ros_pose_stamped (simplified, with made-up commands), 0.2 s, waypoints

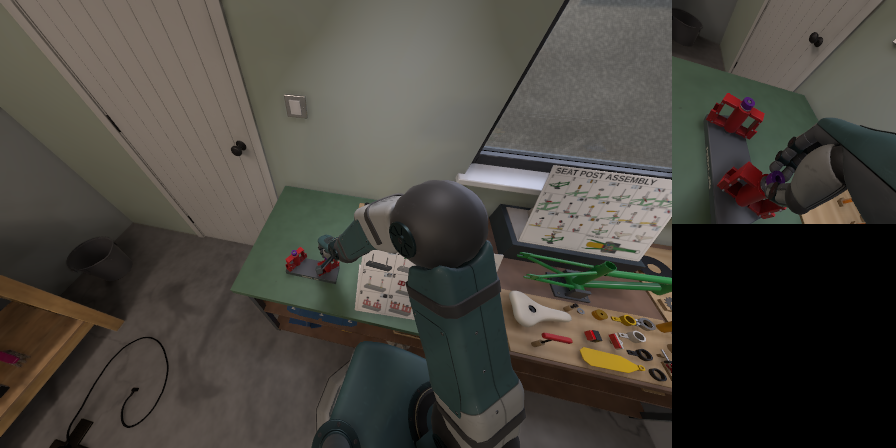R 363 405 143, 0 -1 -100, 62 78 -1, 11, tips 15 33 124, 24 59 126, 6 60 125. Base. Head 25 52. Camera 8 205 858, 56 26 -79, 42 -91 0
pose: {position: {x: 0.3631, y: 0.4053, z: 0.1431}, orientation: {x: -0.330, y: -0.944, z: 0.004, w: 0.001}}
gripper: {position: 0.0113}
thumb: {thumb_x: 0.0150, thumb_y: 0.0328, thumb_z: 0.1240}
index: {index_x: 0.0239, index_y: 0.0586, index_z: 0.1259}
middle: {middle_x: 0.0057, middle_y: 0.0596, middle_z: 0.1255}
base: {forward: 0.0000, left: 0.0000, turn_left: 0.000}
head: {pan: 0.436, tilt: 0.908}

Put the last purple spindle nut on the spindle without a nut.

pose: {position: {x: 0.3640, y: 0.4059, z: 0.1420}, orientation: {x: -0.330, y: -0.944, z: 0.004, w: 0.001}}
gripper: {position: 0.0000}
thumb: {thumb_x: 0.0162, thumb_y: 0.0442, thumb_z: 0.1204}
index: {index_x: 0.0219, index_y: 0.0496, index_z: 0.1229}
middle: {middle_x: 0.0056, middle_y: 0.0535, middle_z: 0.1231}
base: {forward: 0.0001, left: 0.0000, turn_left: 0.000}
